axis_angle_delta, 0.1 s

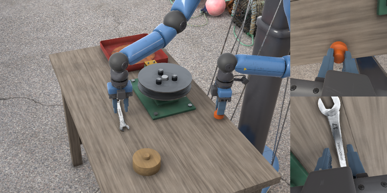R 600 -7 38, 0 0 -100, 98 -18 0, 34. L 228 163 48, 0 0 -100, -35 -94 0, 22. Base. Camera 980 1178 994, -31 -75 -58, -93 38 1

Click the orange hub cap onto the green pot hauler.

right position: 0.0 0.0 -0.4
left position: 0.0 0.0 0.0; gripper: 0.0
